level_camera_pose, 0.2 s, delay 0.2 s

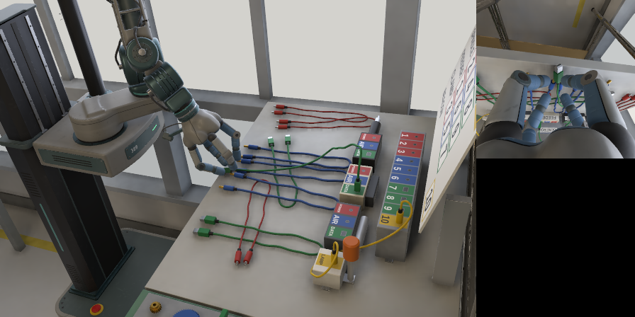R -116 733 990, 46 88 -10, 77 -33 54, 34, tips 0 -26 158, 27 0 158, 0 26 157, -27 0 157. Base. Camera 1634, -7 59 81, 99 12 0
R471683498546588490577467554034t500500500i500500500m500500500r500500500 B500500500

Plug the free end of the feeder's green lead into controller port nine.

R471685498549586488576464555022t500507499i492500499m500493499r508500499
